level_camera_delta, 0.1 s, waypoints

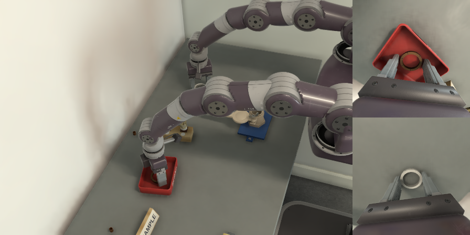R -13 1201 1335, -1 100 0, -99 -1 -13, 54. L -173 1196 898, -1 100 0, 37 1 -93, 64. Base. Camera 1215, -7 72 70, 100 9 0

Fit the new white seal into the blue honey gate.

R500500500500500500490 L500500500 B500500500
